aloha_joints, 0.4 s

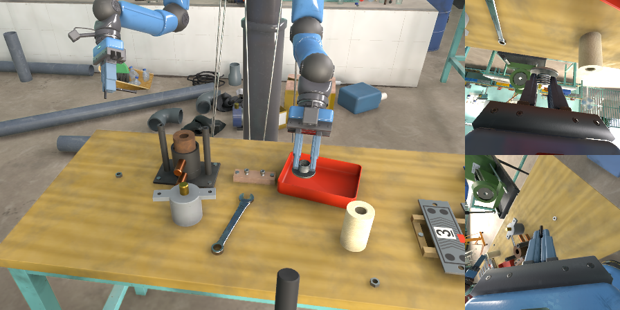R joints 3 9 105 22 -79 -160, 609 -162 225, 58 34 -74, -18 -84 -52, 5. L joints 21 13 87 8 -53 -10, 652 405 169, 73 15 -67, -21 98 0, 25. Torso joints 831. Base. Camera 1307 555 662, -73 -36 -58, -43 90 -2
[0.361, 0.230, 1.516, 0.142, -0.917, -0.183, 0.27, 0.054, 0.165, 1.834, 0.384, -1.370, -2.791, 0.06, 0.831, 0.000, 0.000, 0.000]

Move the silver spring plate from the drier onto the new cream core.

[0.457, 0.325, 1.349, 0.131, -0.846, -0.176, 0.19, 0.055, 0.164, 1.836, 0.386, -1.371, -2.792, 0.00, 0.831, 0.000, 0.000, -0.001]
